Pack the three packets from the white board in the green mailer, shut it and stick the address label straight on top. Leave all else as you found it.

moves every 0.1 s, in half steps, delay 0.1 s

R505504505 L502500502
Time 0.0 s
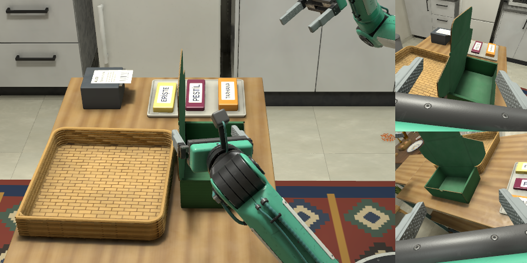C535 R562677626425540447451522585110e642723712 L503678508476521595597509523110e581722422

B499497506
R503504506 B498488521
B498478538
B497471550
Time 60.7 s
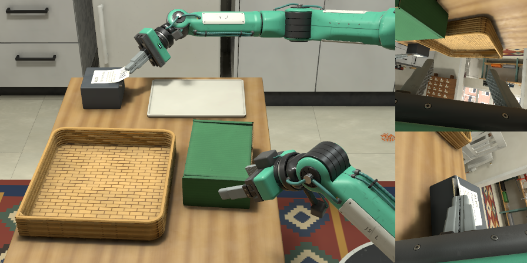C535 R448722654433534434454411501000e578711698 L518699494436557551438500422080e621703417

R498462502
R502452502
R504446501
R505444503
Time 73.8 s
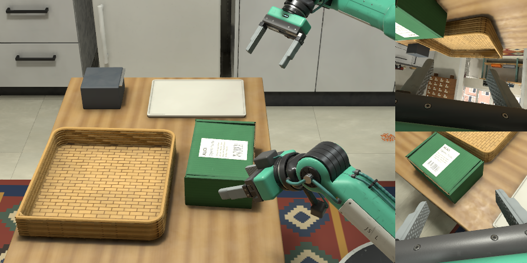C535 R541691609445564447431499572101e601694722 L518699494436557551438500422080e620703417

done
